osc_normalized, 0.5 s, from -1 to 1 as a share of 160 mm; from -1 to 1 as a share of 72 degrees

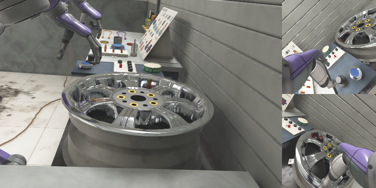R 419 -26 985, 0 0 -100, 100 0 0, 96, tips 15 -12 123, 21 106 124, 4 106 125, -13 107 122. L 425 334 999, -1 8 -100, -99 17 2, 32, tips 15 -15 125, 15 -79 126, 7 -44 74, -10 -40 66. Base. Camera 525 -830 1197, 12 92 -37, 99 -9 10

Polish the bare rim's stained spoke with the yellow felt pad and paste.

[0.000, 0.000, 0.000, 0.000, 0.000, 0.000, -1.00, 0.000, 0.000, 0.000, 0.000, 0.000, 0.000, 0.000, 0.000, 0.000, 0.000, 0.000, 0.000, 0.007, 0.057, -0.087, -0.021, 0.000, -0.003, 0.33, 0.000, 0.000, 0.000, 0.000, 0.000, 0.000, 0.000, 0.000, 0.000, 0.000, 0.000, 0.000, 0.000, 0.000, 0.000]
